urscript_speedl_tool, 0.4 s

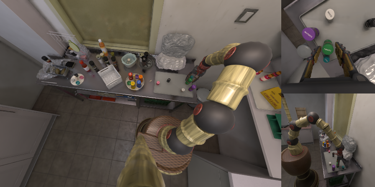R 503 839 472, 0 100 -1, -85 0 52, 55. Base. Camera 928, 0 93 36, 100 0 0

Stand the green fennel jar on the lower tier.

speedl(in_tool([0.000, 0.000, 0.000, 0.00, 0.00, 0.00]), a=5)
rq_move(189)
set_base([0.000, 0.000, 0.000])
